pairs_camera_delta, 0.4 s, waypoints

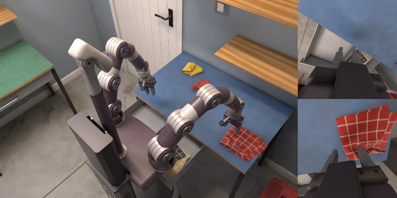R 472 164 1416, 16 62 77, 69 49 -54, 64. L 11 -41 1574, 23 65 72, 91 12 -40, 30. Base. Camera 2066, -9 -64 -76

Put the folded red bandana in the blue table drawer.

R: position x=+19 y=+25 z=+32 rotation rx=-0.2 ry=-0.6 rz=-0.1 grip=+2 | L: position x=+0 y=+0 z=+0 | base forward=+0 left=+0 turn_left=+0.0
